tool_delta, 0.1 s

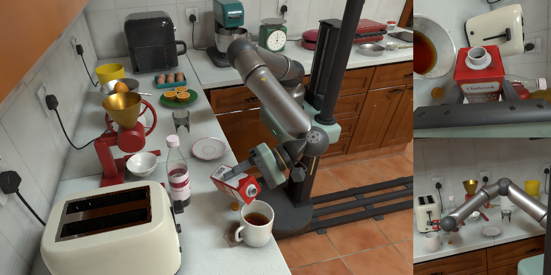R 47 506 483, -88 42 -21, -44 -90 5, 54. Camera 635, -3 59 81, 100 5 0

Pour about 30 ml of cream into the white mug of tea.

R500500500500500500497
